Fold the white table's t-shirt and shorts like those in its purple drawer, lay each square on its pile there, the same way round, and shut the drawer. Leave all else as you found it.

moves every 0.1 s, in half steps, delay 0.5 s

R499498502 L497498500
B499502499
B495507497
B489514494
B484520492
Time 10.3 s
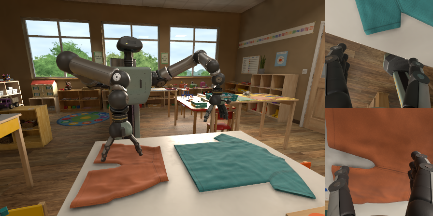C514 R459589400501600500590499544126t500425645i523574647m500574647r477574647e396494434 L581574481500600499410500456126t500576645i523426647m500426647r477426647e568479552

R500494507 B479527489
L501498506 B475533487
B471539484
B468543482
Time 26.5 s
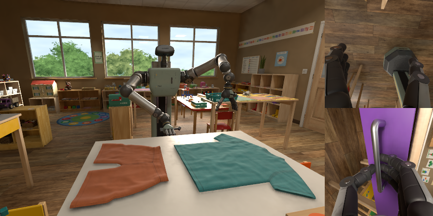C514 R515619490516545412508411456005t500486644i523509647m500509647r477509647e431541549 L622574544500600499401500483126t500576645i523426647m500426647r477426647e629479616

R487498561
R487498561
R487496561
R487496561
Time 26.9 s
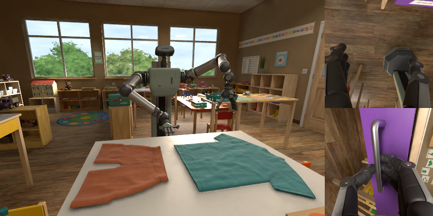C514 R513619499516545412508411456005t500486644i523509647m500509647r477509647e430539549 L622574544500600499401499483126t500576645i523426647m500426647r477426647e629479616

R487498561
R487496561
R487496561
R487496561
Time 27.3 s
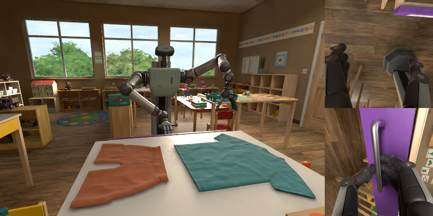C514 R511619509516545412508411456005t500486644i523509647m500509647r477509647e431537548 L622574544500600499401499483126t500576645i523426647m500426647r477426647e629479616

R485496560
R485496560
R487496561
R487496561
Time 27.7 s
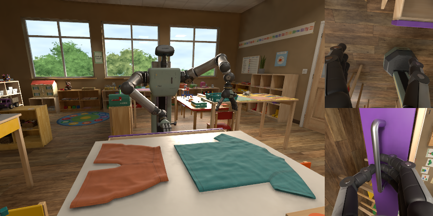C514 R509619519516545412508411456005t500486644i523509647m500509647r477509647e435534547 L622574544500600499401500483126t500576645i523426647m500426647r477426647e629479616

R485496560
R485496560
R485496560
R485496560
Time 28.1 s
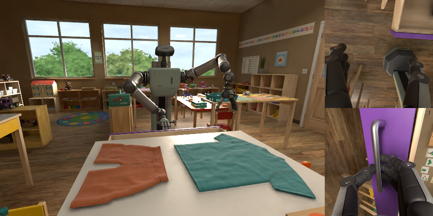C514 R508619528517545412508411456005t500486644i523509647m500509647r477509647e440533546 L622574544500600499401500483126t500576645i523426647m500426647r477426647e629479616

R485496562
R485496562
R488496559
R489496553
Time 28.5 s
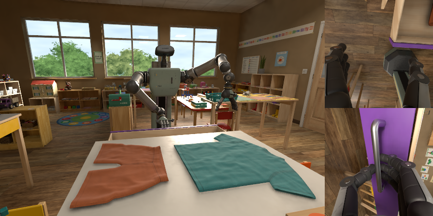C514 R506619538517545412508411456005t500486644i523509647m500509647r477509647e446533546 L622574544500600499401500483126t500576645i523426647m500426647r477426647e629479616

R488496545
R489496539
R492496533
R493496525
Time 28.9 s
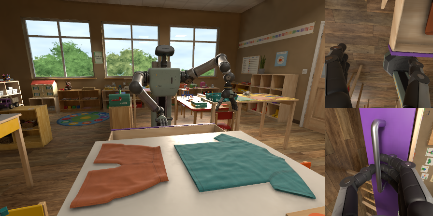C514 R504619548516545412508411456005t500486644i523509647m500509647r477509647e451535547 L622574544500600499401500483126t500576645i523426647m500426647r477426647e629479616

hold
hold
hold
R496496511
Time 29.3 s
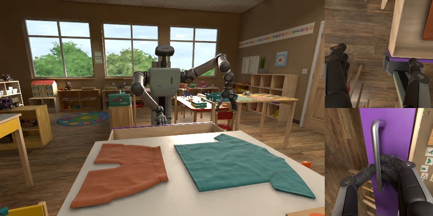C514 R503619555516545412508411456005t500486644i523509647m500509647r477509647e453537548 L622574544500600499401499483126t500576645i523426647m500426647r477426647e629479616

R497496506
R498496498
R500496486
R503496472
R505494458
R508490453t500522487i500494497m500492496r500493497
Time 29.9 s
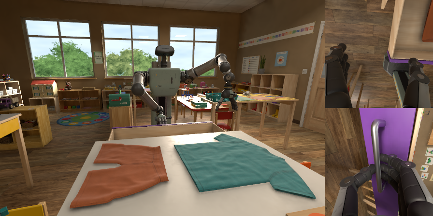C514 R503619555516545412508411455005t500486644i523509647m500509647r477509646e453538548 L622574544500600499401500483126t500576645i523426647m500426647r477426647e629479616

R509492447500500500500t500521488r500497500
R511492437i500499500
R512494433502500500500
R512496433
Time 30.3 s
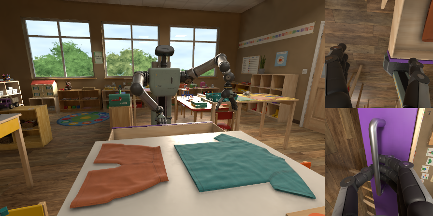C514 R503620551516546413508411455000t500489643i523498642m500502644r477498641e450536547 L622574544500600499401500483126t500576645i523426647m500426647r477426647e629479616

R512496433
R512496433
R512496435t500521489
R511496437
